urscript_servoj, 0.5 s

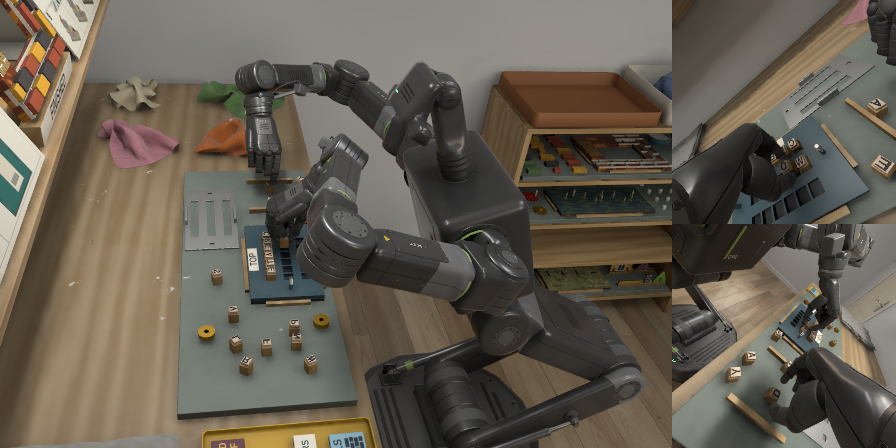R joints 122 72 -85 106 131 -85 -57, 441 -273 62, 0 0 -100, -10 99 1, 19, tips 15 23 124, 15 71 125, 7 43 74, -10 40 66, -22 39 60. L joints 132 12 -88 120 77 -95 106, 434 -40 58, 0 0 -100, -100 1 0, 4, tips 16 -34 124, 16 -62 125, 7 -45 63, -10 -42 56, -22 -42 51. Torso joints 94. Base. Camera 592 1049 894, -19 -79 -58, -98 18 8
servoj([2.1212, 1.2563, -1.4875, 1.8552, 2.2804, -1.4908, -0.9984]) # right
rq_move(205) # right
set_thumb([0.015, 0.023, 0.124]) # right
set_index([0.015, 0.071, 0.125]) # right
set_middle([0.007, 0.043, 0.074]) # right
set_ring([-0.010, 0.040, 0.066]) # right
set_little([-0.022, 0.039, 0.060]) # right
servoj([2.2995, 0.2100, -1.5397, 2.0908, 1.3520, -1.6625, 1.8559]) # left
rq_move(244) # left
set_thumb([0.016, -0.034, 0.124]) # left
set_index([0.016, -0.062, 0.125]) # left
set_middle([0.007, -0.045, 0.063]) # left
set_ring([-0.010, -0.042, 0.056]) # left
set_little([-0.022, -0.042, 0.051]) # left
set_torso([0.094])
set_base([0.000, 0.000, 0.0000])

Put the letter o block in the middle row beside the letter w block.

servoj([2.1201, 1.2536, -1.4869, 1.8582, 2.2793, -1.4872, -0.9947]) # right
set_index([0.016, 0.071, 0.125]) # right
set_ring([-0.010, 0.040, 0.065]) # right
set_little([-0.021, 0.039, 0.060]) # right
servoj([2.2960, 0.2124, -1.5405, 2.0974, 1.3485, -1.6590, 1.8520]) # left
rq_move(255) # left
set_thumb([0.016, -0.046, 0.121]) # left
set_index([0.017, -0.051, 0.122]) # left
set_ring([-0.011, -0.042, 0.056]) # left
set_little([-0.021, -0.041, 0.052]) # left
